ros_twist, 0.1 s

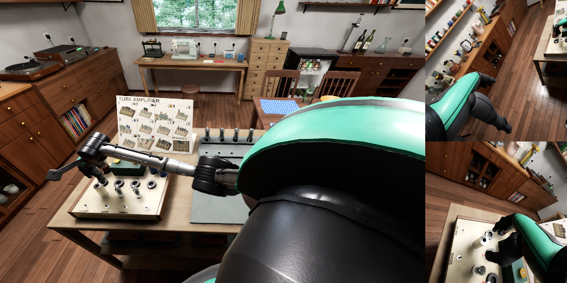R 613 -70 164, 2 2 -100, 98 19 2, 47, tips 14 16 124, 24 78 125, 4 79 125, -10 42 59, -22 41 53. L 311 414 494, 0 0 -100, -100 0 0, 96, tips 15 12 123, 21 -106 124, 4 -106 125, -13 -107 122, -28 -104 102. Base. Head -50 40. Camera 64 -64 659, 47 -58 -66, -77 -64 2

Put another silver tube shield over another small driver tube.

right_twist: {linear: {x: -0.095, y: -0.194, z: 0.098}, angular: {x: 0.00, y: -0.02, z: -0.57}}
right_gripper: {position: 0.055}
right_thumb: {thumb_x: 0.000, thumb_y: 0.000, thumb_z: 0.000}
right_index: {index_x: 0.000, index_y: 0.000, index_z: 0.000}
right_middle: {middle_x: 0.000, middle_y: 0.000, middle_z: 0.000}
right_ring: {ring_x: 0.000, ring_y: 0.000, ring_z: 0.000}
right_little: {little_x: 0.006, little_y: -0.009, little_z: 0.019}
left_twist: {linear: {x: 0.000, y: 0.000, z: 0.000}, angular: {x: 0.00, y: 0.00, z: 0.00}}
left_gripper: {position: 0.096}
left_thumb: {thumb_x: 0.000, thumb_y: 0.000, thumb_z: 0.000}
left_index: {index_x: 0.000, index_y: 0.000, index_z: 0.000}
left_middle: {middle_x: 0.000, middle_y: 0.000, middle_z: 0.000}
left_ring: {ring_x: 0.000, ring_y: 0.000, ring_z: 0.000}
left_little: {little_x: 0.000, little_y: 0.000, little_z: 0.000}
cmd_vel: {linear: {x: 0.000, y: 0.000}, angular: {z: 0.00}}
head: {pan: 0.00, tilt: 0.00}
